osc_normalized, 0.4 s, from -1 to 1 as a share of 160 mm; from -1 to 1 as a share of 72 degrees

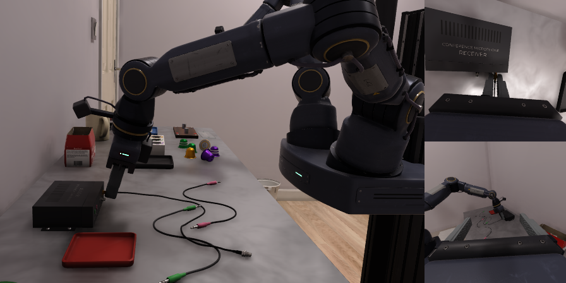R 397 -120 1074, 40 91 -7, 92 -40 1, 110. L 609 234 827, 26 -25 -93, -1 -97 25, 7. Camera 537 958 1058, -15 -97 -18, -99 14 6

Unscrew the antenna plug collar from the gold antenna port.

[-0.001, 0.004, 0.000, 0.000, 0.000, 0.001, -1.00, 0.000, 0.029, 0.002, -0.456, -0.002, 0.005, 1.00]
